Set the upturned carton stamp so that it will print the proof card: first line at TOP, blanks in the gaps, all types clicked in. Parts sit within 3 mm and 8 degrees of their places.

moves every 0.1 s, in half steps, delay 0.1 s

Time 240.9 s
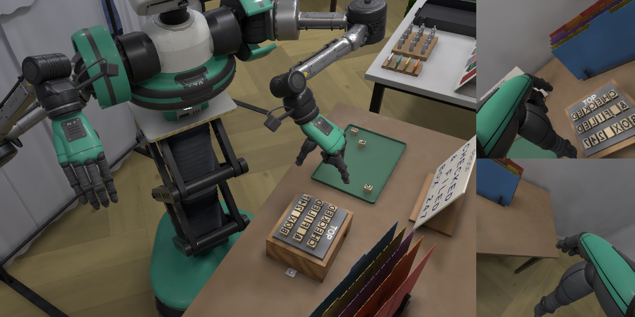C544 R427649390500600500549500413096t515488623i521606624m504606625r487607622l472604602e352657422 L540682421500600500415500553072t515512623i515394623m507457574r490459566l478461559e573630501

done
